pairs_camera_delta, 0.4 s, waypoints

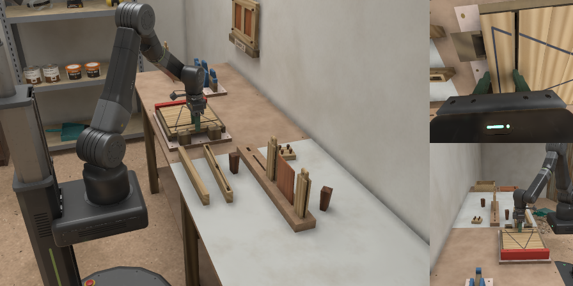R -81 -74 1745, 1 86 50, -31 -47 82, 50. Base. Camera 864, -1 -87 -50

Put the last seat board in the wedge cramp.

position x=+0 y=-1 z=-3 rotation rx=+8.5 ry=-1.6 rz=+2.2 grip=+14 | base forward=+0 left=+0 turn_left=+0.0
